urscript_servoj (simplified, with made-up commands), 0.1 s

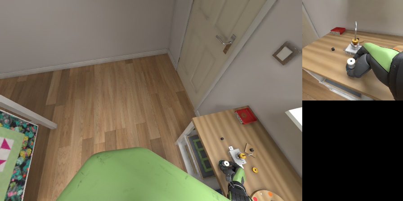R joints -30 25 98 -22 77, 351 -296 23, 38 39 -84, 73 -69 0, 19, tips 15 23 124, 15 71 125, 6 44 72, -10 40 64. Torso joints 870. Base. Camera 108 34 789, 44 26 -86, 51 -86 0
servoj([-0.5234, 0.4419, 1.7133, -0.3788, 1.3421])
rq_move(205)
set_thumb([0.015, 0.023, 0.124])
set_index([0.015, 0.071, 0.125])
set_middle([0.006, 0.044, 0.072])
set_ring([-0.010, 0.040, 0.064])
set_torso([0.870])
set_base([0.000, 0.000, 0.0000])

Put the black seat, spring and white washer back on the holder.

servoj([-0.5248, 0.4442, 1.7170, -0.3811, 1.3448])
rq_move(245)
set_thumb([0.016, 0.038, 0.121])
set_index([0.016, 0.058, 0.122])
set_middle([0.006, 0.044, 0.069])
set_ring([-0.010, 0.040, 0.061])
set_base([0.000, 0.000, 0.0002])
